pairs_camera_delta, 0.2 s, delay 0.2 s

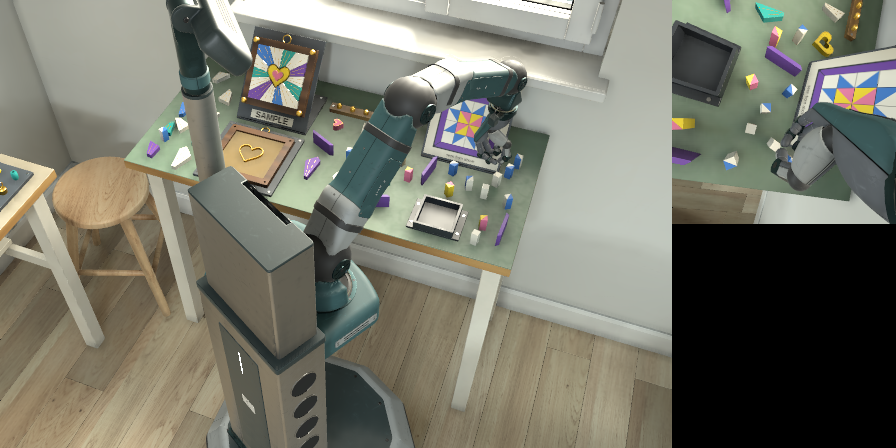R 393 -142 1799, 42 85 31, -56 -3 83, 0, tips 18 37 107, 19 57 108, 6 44 74. Base. Camera 2108, 0 -66 -75

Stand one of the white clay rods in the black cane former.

position x=-1 y=+4 z=+13 rotation rx=+0.1 ry=-3.6 rz=-4.6 thumb thumb_x=+0 thumb_y=+0 thumb_z=+0 index index_x=+0 index_y=+0 index_z=+0 middle middle_x=+0 middle_y=+0 middle_z=-1
